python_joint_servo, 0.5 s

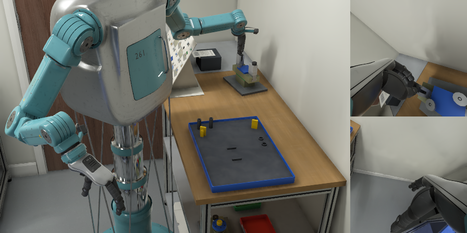R joints -22 29 46 124 53 -83 -15, 287 -482 1093, 0 0 -100, 100 0 0, 96, tips 15 -12 123, 21 106 124, 4 106 125. L joints -17 41 51 72 7 -76 64, 124 784 1007, 0 0 -100, 34 -94 0, 18, tips 15 -31 124, 24 -63 125, 7 -65 125. Torso joints 514. Base. Camera 910 -1150 1888, -44 73 -52, 86 51 -1
right.servo_j([-0.388, 0.503, 0.801, 2.157, 0.922, -1.448, -0.262])
right.gripper.move(0.096)
right.move_thumb(0.015, -0.012, 0.123)
right.move_index(0.021, 0.106, 0.124)
right.move_middle(0.004, 0.106, 0.125)
left.servo_j([-0.305, 0.723, 0.886, 1.263, 0.124, -1.320, 1.122])
left.gripper.move(0.018)
left.move_thumb(0.015, -0.031, 0.124)
left.move_index(0.024, -0.063, 0.125)
left.move_middle(0.007, -0.065, 0.125)
torso.move(0.514)
base.move(0.000, 0.000, 0.000)

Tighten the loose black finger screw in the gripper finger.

right.servo_j([-0.388, 0.503, 0.800, 2.157, 0.920, -1.447, -0.262])
left.servo_j([-0.654, 0.768, 0.981, 1.194, 0.939, -0.821, 0.052])
left.gripper.move(0.000)
left.move_thumb(0.019, -0.064, 0.109)
left.move_index(0.022, -0.046, 0.119)
left.move_middle(0.005, -0.046, 0.117)
